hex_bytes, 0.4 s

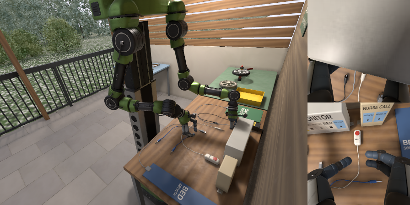R 185 612 655, 45 82 -35, -62 0 -79, 29, tips 0 -24 129, 12 22 131, -12 22 131. L 509 729 822, 22 98 4, -54 15 -83, 18, tips 0 16 127, 12 -18 131, -12 -19 130. Base. Camera 1574, -5 50 87, 100 9 0

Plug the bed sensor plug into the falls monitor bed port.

6D254B90B7ED6C1815C5E8008008008008008008008008006DD63B65A7B28E9807CA880082480A800800800800800800800800800
